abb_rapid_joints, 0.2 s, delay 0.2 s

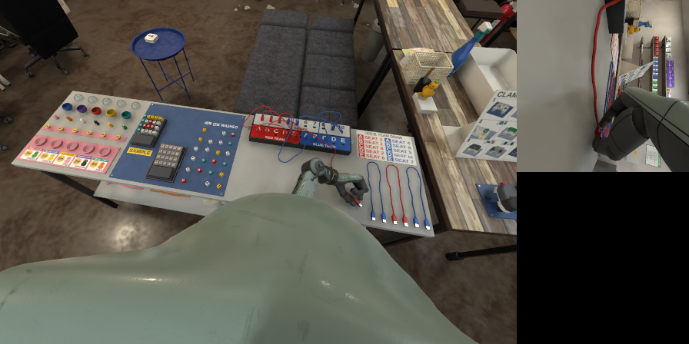R joints 14 9 80 -64 -76 21, 485 -320 16, -53 -62 -58, 74 -67 5, 11, tips 19 35 148, 21 78 150, 8 52 89, -13 48 80. Torso joints 616. Base. Camera 92 14 847, 45 11 -88, 23 -97 0
MoveAbsJ [13.5,8.7,79.9,-64.0,-75.9,20.6], vmax, fine, tool0;
g_MoveTo 10.6;
Set_thumb [19.0,35.3,148.5];
Set_index [20.7,77.7,149.9];
Set_middle [7.9,52.2,89.5];
Set_ring [-13.2,48.5,80.0];
Set_torso [615.8];
Set_base [0.0,0.0,0.0];

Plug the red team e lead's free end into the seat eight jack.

MoveAbsJ [13.7,8.6,80.0,-63.7,-75.6,20.5], vmax, fine, tool0;
g_MoveTo 4.8;
Set_thumb [19.7,38.9,148.5];
Set_index [20.7,74.2,149.9];
Set_middle [8.3,51.7,89.4];
Set_ring [-13.3,48.8,79.3];
